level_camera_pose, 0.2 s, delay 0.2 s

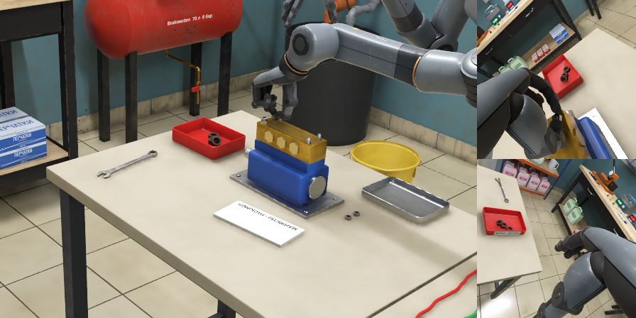R 208 524 1915, 0 100 0, -100 0 3, 96, tips 17 -13 122, 29 106 123, 6 107 125, -18 107 121. L 111 643 1580, 1 100 -1, 70 -1 -71, 2, tips 17 -32 107, 25 -57 109, 6 -44 70, -13 -41 62. Base. Camera 787, 2 43 90, 100 -5 0
R552631729500600500400500503096t500500500i500500500m500500500r500500500 L528661645501600499570499429002t500500500i500500500m500500500r500500500 B500500500

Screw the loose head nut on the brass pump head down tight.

L527661645501600500501500400001t500501500i500499500r500500501
